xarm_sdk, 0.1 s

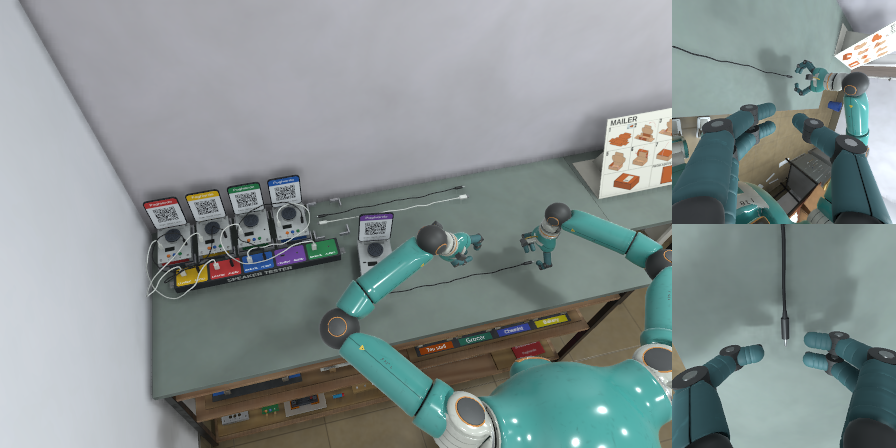R 561 -288 38, -1 -1 -100, 100 5 -1, 38, tips 0 -28 129, 12 27 131, -12 27 131. L 489 26 298, 19 -67 -72, 13 -71 69, 18, tips 0 18 145, 12 -17 147, -12 -17 147. Base. Camera -122 536 1388, 58 -13 -80, -23 -97 -1
right.set_servo_cartesian([561.0, -288.1, 37.9, -179.4, 0.6, 92.7])
right.set_gripper_position(259)
right.move_thumb(0.0, -28.5, 129.1)
right.move_index(11.5, 27.3, 130.9)
right.move_middle(-11.5, 26.8, 130.8)
left.set_servo_cartesian([488.6, 26.5, 297.6, 136.3, -2.8, 12.8])
left.set_gripper_position(120)
left.move_thumb(0.0, 18.0, 145.4)
left.move_index(11.5, -17.1, 146.6)
left.move_middle(-11.5, -16.7, 146.7)
base.move(0.0, 0.0, 0.0)

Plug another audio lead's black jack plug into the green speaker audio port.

right.set_servo_cartesian([561.5, -286.2, 25.9, -179.4, 0.6, 92.2])
right.set_gripper_position(221)
right.move_thumb(0.0, -22.5, 130.1)
right.move_index(11.5, 22.3, 130.9)
right.move_middle(-11.5, 22.8, 130.8)
left.set_servo_cartesian([488.4, 26.8, 297.4, 136.3, -2.8, 12.7])
left.move_thumb(0.0, 17.8, 145.7)
left.move_index(11.5, -16.9, 147.1)
left.move_middle(-11.5, -16.7, 147.3)
base.move(0.0, 0.2, 0.0)
